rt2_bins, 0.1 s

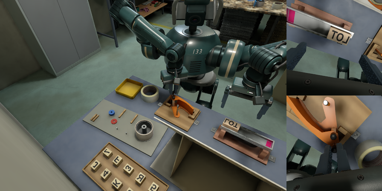R 297 17 939, -1 0 -100, 67 -74 0, 11. L 352 301 1009, 0 0 -100, 0 -100 0, 110. Base. Camera 869 229 1513, -59 -40 -70, -49 87 -7

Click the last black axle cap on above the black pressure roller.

0 128 128 125 128 128 128 254 128 128 128 128 128 128 0 128 128 128
